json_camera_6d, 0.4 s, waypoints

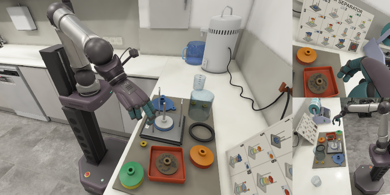R -13 60 491, 15 76 63, 71 36 -61, 56, tips 15 11 125, 24 82 125, 6 82 125, -10 40 66, -22 39 60. Base. Camera 567, -5 -82 -57
{"arm": {"position": [-0.013, 0.060, 0.491], "rotation": [0.691, -0.537, 0.485, 0.707, 0.358, -0.610], "gripper": 0.056, "thumb": [0.015, 0.011, 0.125], "index": [0.024, 0.082, 0.125], "middle": [0.006, 0.082, 0.125], "ring": [-0.010, 0.040, 0.066], "little": [-0.022, 0.039, 0.060]}, "base": [0.000, 0.000, 0.000]}

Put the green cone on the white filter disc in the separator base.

{"arm": {"position": [-0.053, 0.175, 0.476], "rotation": [0.405, -0.554, 0.728, 0.912, 0.182, -0.368], "gripper": 0.056, "thumb": [0.015, 0.010, 0.125], "index": [0.024, 0.082, 0.125], "middle": [0.006, 0.082, 0.125], "ring": [-0.010, 0.040, 0.066], "little": [-0.022, 0.039, 0.060]}, "base": [0.000, 0.000, 0.000]}
